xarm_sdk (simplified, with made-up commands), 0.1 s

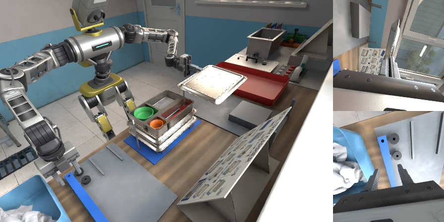R 533 -454 905, 0 0 -100, -3 100 0, 50. L 557 279 1030, 100 2 -5, 5 0 100, 4. Base. Camera 1057 -453 1448, -58 54 -61, 72 69 -7
right.set_servo_cartesian([533.5, -454.4, 905.4, 179.8, -0.2, -178.5])
right.set_gripper_position(388)
left.set_servo_cartesian([556.9, 278.5, 1030.0, 92.7, -0.2, 91.0])
left.set_gripper_position(28)
base.move(0.0, 0.0, 0.0)

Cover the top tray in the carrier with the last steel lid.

right.set_servo_cartesian([533.4, -454.5, 905.4, 179.8, -0.2, -178.5])
left.set_servo_cartesian([552.6, 251.6, 1035.2, 92.3, 0.0, 91.0])
left.set_gripper_position(0)
